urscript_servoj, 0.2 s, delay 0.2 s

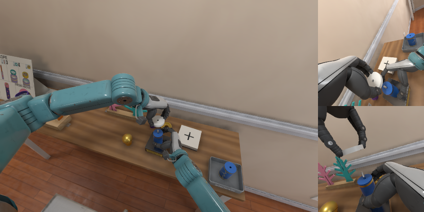R joints 16 1 -50 83 -24 -24 104, 459 132 868, 22 85 -48, 97 -22 7, 59, tips 15 10 124, 21 84 125, 4 84 125. L joints 60 48 -64 119 51 -67 32, 459 136 988, 0 0 -100, -82 57 0, 43, tips 16 -18 124, 21 -77 125, 4 -77 126. Torso joints 364. Base. Camera 126 25 1422, 67 22 -71, 31 -95 0
servoj([0.2771, 0.0206, -0.8659, 1.4550, -0.4165, -0.4125, 1.8146]) # right
rq_move(98) # right
set_thumb([0.015, 0.010, 0.124]) # right
set_index([0.021, 0.084, 0.125]) # right
set_middle([0.004, 0.084, 0.125]) # right
servoj([1.0474, 0.8332, -1.1226, 2.0824, 0.8832, -1.1762, 0.5561]) # left
rq_move(140) # left
set_thumb([0.016, -0.018, 0.124]) # left
set_index([0.021, -0.077, 0.125]) # left
set_middle([0.004, -0.077, 0.126]) # left
set_torso([0.364])
set_base([0.000, 0.000, 0.0000])

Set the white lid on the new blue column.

servoj([0.3393, 0.0687, -0.9908, 1.4403, -0.6148, -0.4643, 2.1766]) # right
set_thumb([0.015, 0.009, 0.124]) # right
servoj([1.0452, 0.8354, -1.1224, 2.0831, 0.8820, -1.1739, 0.5571]) # left
rq_move(179) # left
set_thumb([0.019, -0.056, 0.111]) # left
set_index([0.020, -0.049, 0.118]) # left
set_middle([0.004, -0.063, 0.122]) # left
